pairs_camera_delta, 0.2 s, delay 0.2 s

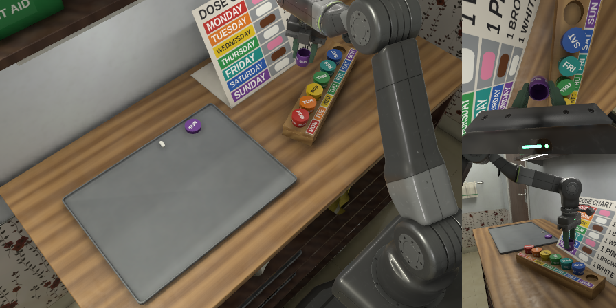R 211 -285 1316, 1 59 81, 93 29 -22, 38. Base. Camera 1856, -2 -58 -81

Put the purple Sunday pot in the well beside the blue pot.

position x=+81 y=-51 z=+35 rotation rx=+0.4 ry=+2.8 rz=+3.3 grip=-38 | base forward=+0 left=+0 turn_left=+0.0
